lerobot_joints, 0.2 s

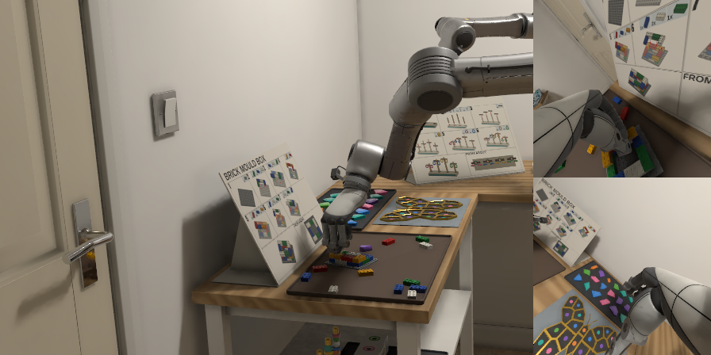R joints 34 103 -27 112 -93 58 -149, 526 -421 297, 0 0 -100, 100 0 0, 104, tips 9 -10 133, 25 112 135, 7 113 135, -11 113 131. L joints 91 22 -114 82 76 -80 149, 705 88 33, 0 0 -100, -44 -90 0, 0, tips 19 -46 122, 20 -56 123, 7 -47 78, -11 -44 69. Torso joints 722. Camera 469 1637 528, 24 -95 -19, -97 -23 -6
{"right_j1.pos": 34.4, "right_j2.pos": 102.9, "right_j3.pos": -26.6, "right_j4.pos": 112.3, "right_j5.pos": -92.7, "right_j6.pos": 58.4, "right_j7.pos": -149.3, "right_grip.pos": 100, "right_thumb_x.pos": 8.8, "right_thumb_y.pos": -10.0, "right_thumb_z.pos": 133.1, "right_index_x.pos": 24.9, "right_index_y.pos": 112.3, "right_index_z.pos": 134.9, "right_middle_x.pos": 6.5, "right_middle_y.pos": 112.7, "right_middle_z.pos": 135.3, "right_ring_x.pos": -11.4, "right_ring_y.pos": 113.1, "right_ring_z.pos": 131.3, "left_j1.pos": 91.4, "left_j2.pos": 21.9, "left_j3.pos": -114.3, "left_j4.pos": 82.5, "left_j5.pos": 75.5, "left_j6.pos": -79.6, "left_j7.pos": 148.8, "left_grip.pos": 0, "left_thumb_x.pos": 18.9, "left_thumb_y.pos": -45.9, "left_thumb_z.pos": 121.6, "left_index_x.pos": 19.6, "left_index_y.pos": -56.5, "left_index_z.pos": 123.0, "left_middle_x.pos": 7.3, "left_middle_y.pos": -47.0, "left_middle_z.pos": 77.6, "left_ring_x.pos": -10.7, "left_ring_y.pos": -43.8, "left_ring_z.pos": 69.5, "t1.pos": 722.2}

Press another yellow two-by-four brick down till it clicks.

{"right_j1.pos": 34.6, "right_j2.pos": 102.5, "right_j3.pos": -26.7, "right_j4.pos": 112.1, "right_j5.pos": -92.9, "right_j6.pos": 58.7, "right_j7.pos": -149.3, "right_grip.pos": 100, "right_thumb_x.pos": 8.8, "right_thumb_y.pos": -9.9, "right_thumb_z.pos": 133.1, "right_index_x.pos": 24.9, "right_index_y.pos": 112.2, "right_index_z.pos": 134.9, "right_middle_x.pos": 6.5, "right_middle_y.pos": 112.7, "right_middle_z.pos": 135.4, "right_ring_x.pos": -11.4, "right_ring_y.pos": 113.0, "right_ring_z.pos": 131.4, "left_j1.pos": 90.0, "left_j2.pos": 20.9, "left_j3.pos": -114.6, "left_j4.pos": 80.8, "left_j5.pos": 74.8, "left_j6.pos": -79.0, "left_j7.pos": 148.6, "left_grip.pos": 0, "left_thumb_x.pos": 21.9, "left_thumb_y.pos": -58.9, "left_thumb_z.pos": 116.6, "left_index_x.pos": 22.6, "left_index_y.pos": -44.4, "left_index_z.pos": 116.0, "left_middle_x.pos": 7.3, "left_middle_y.pos": -47.0, "left_middle_z.pos": 74.6, "left_ring_x.pos": -10.7, "left_ring_y.pos": -43.8, "left_ring_z.pos": 66.5, "t1.pos": 722.1}
